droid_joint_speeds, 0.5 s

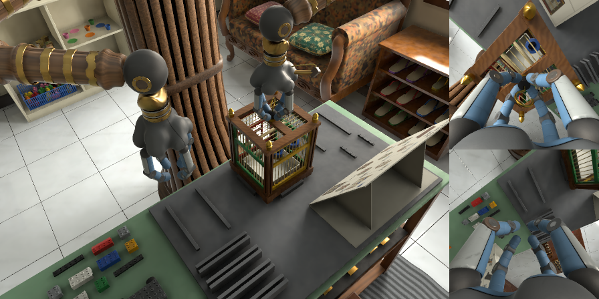R joints 74 85 -103 126 78 -83 38, 521 -358 340, 0 0 -100, 97 26 0, 31, tips 0 -25 179, 24 0 179, 0 25 179, -25 0 178. L joints 25 89 -112 123 76 -72 -77, 479 2 292, 0 0 -100, 100 6 0, 20, tips 0 20 178, 20 0 178, 0 -20 178, -20 0 178. Torso joints 540. Base. Camera 1054 -528 973, -58 35 -73, 58 81 -7

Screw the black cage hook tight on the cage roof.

[0.00, 0.00, 0.00, 0.00, 0.00, 0.00, 0.00, 0.84, 0.000, 0.000, 0.000, 0.000, 0.000, 0.000, 0.000, 0.000, 0.000, 0.000, 0.000, 0.000, -0.05, 0.09, -0.07, 0.00, 0.04, 0.10, -1.17, 0.97, 0.000, 0.000, 0.000, 0.002, 0.001, 0.002, 0.002, 0.000, 0.000, -0.001, -0.003, 0.002, 0.002, 0.000, 0.000, 0.000]
